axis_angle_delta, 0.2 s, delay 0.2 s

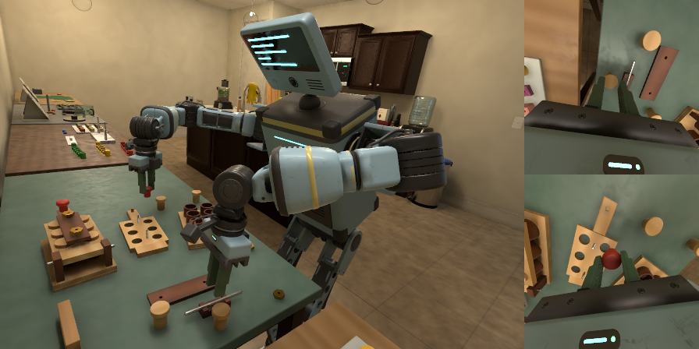R 523 -299 127, 0 0 -100, -84 -54 0, 32. L 574 232 122, 14 -2 -99, -9 -100 0, 24. Base. Camera 831 620 512, -64 -71 -31, -76 64 10

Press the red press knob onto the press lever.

right position: 3.0 -6.4 -2.3; rotation: -0.66 -0.75 -0.06 0.3; gripper: 0.0
left position: 0.0 0.0 0.0
